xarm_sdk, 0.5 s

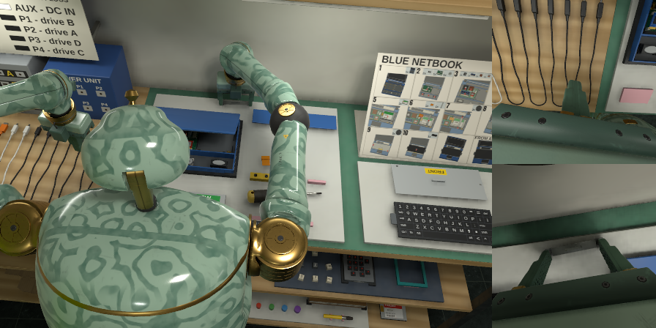R 709 -107 866, 18 2 -98, 7 -100 0, 81. L 405 269 968, 6 -1 -100, -17 -99 0, 0. Base. Camera -261 -186 1842, 60 2 -80, 8 -100 3
right.set_servo_cartesian([708.7, -106.6, 866.2, -179.8, -10.3, 4.1])
right.set_gripper_position(629)
left.set_servo_cartesian([405.1, 268.6, 967.7, -179.9, -3.4, -9.8])
left.set_gripper_position(0)
base.move(0.0, 0.0, 0.0)

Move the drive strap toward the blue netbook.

right.set_servo_cartesian([708.3, -106.4, 863.4, -179.8, -10.4, 4.1])
right.set_gripper_position(320)
left.set_servo_cartesian([405.0, 268.5, 967.9, -179.9, -3.4, -9.8])
